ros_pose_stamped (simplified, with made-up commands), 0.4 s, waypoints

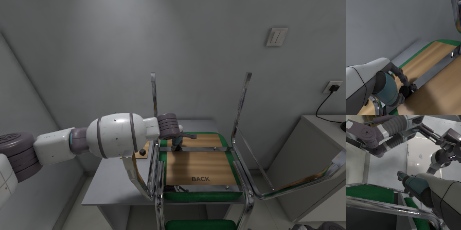R 441 -319 696, 62 69 -37, -61 72 33, 0, tips 83 118 98, 33 101 130, 7 105 137. L 740 -18 840, 0 0 -100, -99 14 0, 2, tips 6 -43 153, 38 -76 155, 9 -55 87. Base. Head 0 35. Camera 226 0 1402, 81 0 -58, 0 -100 0
right_pose: {position: {x: 0.4405, y: -0.3193, z: 0.6964}, orientation: {x: -0.196, y: 0.804, z: 0.319, w: 0.462}}
right_gripper: {position: 0.0000}
right_thumb: {thumb_x: 0.0829, thumb_y: 0.1180, thumb_z: 0.0983}
right_index: {index_x: 0.0331, index_y: 0.1011, index_z: 0.1295}
right_middle: {middle_x: 0.0072, middle_y: 0.1050, middle_z: 0.1371}
left_pose: {position: {x: 0.7404, y: -0.0178, z: 0.8398}, orientation: {x: 0.657, y: -0.754, z: 0.000, w: 0.002}}
left_gripper: {position: 0.0024}
left_thumb: {thumb_x: 0.0064, thumb_y: -0.0429, thumb_z: 0.1528}
left_index: {index_x: 0.0380, index_y: -0.0759, index_z: 0.1550}
left_middle: {middle_x: 0.0087, middle_y: -0.0553, middle_z: 0.0871}
base: {forward: 0.0000, left: 0.0000, turn_left: 0.000}
head: {pan: 0.001, tilt: 0.619}

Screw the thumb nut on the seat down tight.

right_pose: {position: {x: 0.4408, y: -0.3193, z: 0.6963}, orientation: {x: -0.196, y: 0.804, z: 0.319, w: 0.462}}
right_thumb: {thumb_x: 0.0837, thumb_y: 0.1180, thumb_z: 0.0986}
right_index: {index_x: 0.0335, index_y: 0.1012, index_z: 0.1299}
right_middle: {middle_x: 0.0072, middle_y: 0.1052, middle_z: 0.1371}
left_pose: {position: {x: 0.7411, y: -0.0172, z: 0.8385}, orientation: {x: 0.657, y: -0.754, z: 0.000, w: 0.002}}
left_gripper: {position: 0.0043}
left_thumb: {thumb_x: 0.0035, thumb_y: -0.0402, thumb_z: 0.1525}
left_index: {index_x: 0.0417, index_y: -0.0778, index_z: 0.1542}
left_middle: {middle_x: 0.0087, middle_y: -0.0553, middle_z: 0.0870}
base: {forward: 0.0001, left: 0.0000, turn_left: 0.000}
